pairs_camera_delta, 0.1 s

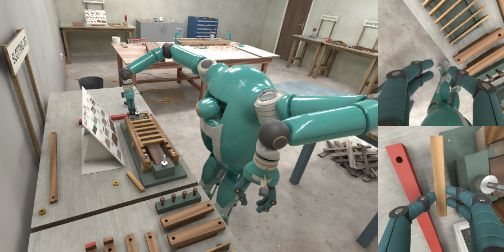R -341 -83 1392, 9 90 42, 21 39 -89, 14, tips 0 -16 145, 12 15 146, -12 15 146. L 183 222 657, -7 86 51, -96 -20 19, 25, tips 0 22 146, 12 -21 147, -12 -21 146. Base. Camera 721, 8 -86 -51

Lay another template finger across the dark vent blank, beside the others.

R: position x=+9 y=-41 z=-32 rotation rx=+0.1 ry=-1.1 rz=-0.6 grip=-13 thumb thumb_x=+0 thumb_y=+15 thumb_z=-7 index index_x=+0 index_y=-12 index_z=-5 middle middle_x=+0 middle_y=-11 middle_z=-4 | L: position x=+0 y=+0 z=+0 grip=-1 thumb thumb_x=+0 thumb_y=+0 thumb_z=+0 index index_x=+0 index_y=+0 index_z=+0 middle middle_x=+0 middle_y=+0 middle_z=+0 | base forward=+0 left=+0 turn_left=+0.0
